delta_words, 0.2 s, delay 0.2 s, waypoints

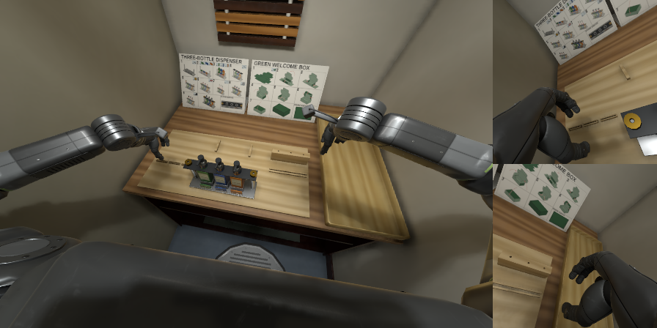R 263 418 365, 0 100 1, 45 -1 89, 40, tips 14 19 124, 24 74 125, 6 74 125, -10 40 66, -21 39 59. L -320 488 403, 0 100 0, 6 0 -100, 50, tips 15 -14 125, 24 -79 125, 6 -79 125, -10 -40 66, -21 -39 60. Base. Camera 691, 0 82 57, 100 0 0

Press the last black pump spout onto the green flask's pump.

done
